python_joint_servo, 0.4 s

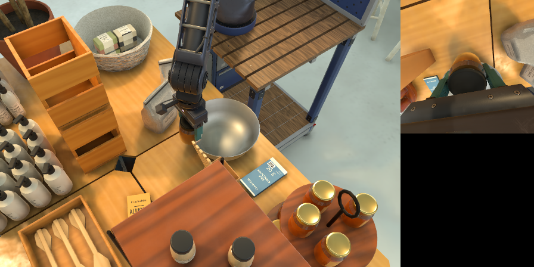R joints -41 29 -2 112 1 39 38, 646 329 919, 1 0 -100, 0 -100 0, 69. Camera 973 830 1758, -33 -46 -82, -81 59 0
arm.servo_j([-0.710, 0.505, -0.036, 1.955, 0.022, 0.677, 0.662])
arm.gripper.move(0.069)

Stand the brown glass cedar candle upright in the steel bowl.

arm.servo_j([-0.846, 0.450, -0.026, 2.062, 0.015, 0.628, 0.811])
arm.gripper.move(0.060)
